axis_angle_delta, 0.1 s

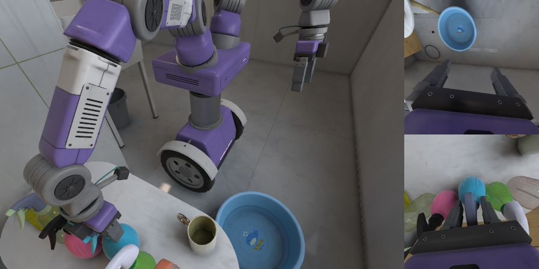R 105 -699 557, 0 0 -100, 100 8 0, 42. L 407 -114 739, 14 -15 -98, 19 98 -12, 94. Camera 393 -740 1025, -36 64 -68, 88 47 -2

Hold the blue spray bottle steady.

right position: 0.0 0.0 0.0; gripper: 0.0
left position: 0.0 0.0 0.0
